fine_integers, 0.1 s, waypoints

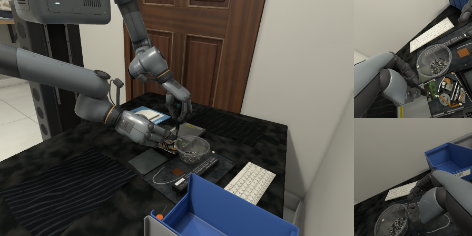R 542 -29 638, 30 81 -50, 94 -35 1, 8, tips 16 29 123, 25 64 125, 6 44 75, -13 40 67. L 485 123 621, 1 8 -100, -97 -24 -3, 8, tips 16 -34 123, 24 -57 124, 6 -59 124, -14 -43 56. Base. Camera 883 -468 960, -50 74 -44, 81 59 7
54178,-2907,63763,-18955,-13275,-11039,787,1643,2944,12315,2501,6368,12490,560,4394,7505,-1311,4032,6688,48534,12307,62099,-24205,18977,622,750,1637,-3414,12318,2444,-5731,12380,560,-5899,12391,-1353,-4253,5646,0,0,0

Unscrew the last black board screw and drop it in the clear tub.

54190,-2851,63743,-18936,-13296,-11038,783,1651,2938,12370,2497,6296,12490,560,4395,7516,-1319,4032,6699,48514,12361,62705,-24579,18415,523,0,2180,-6921,10612,2296,-3899,11520,560,-3975,11340,-1340,-4239,5664,0,42,-2
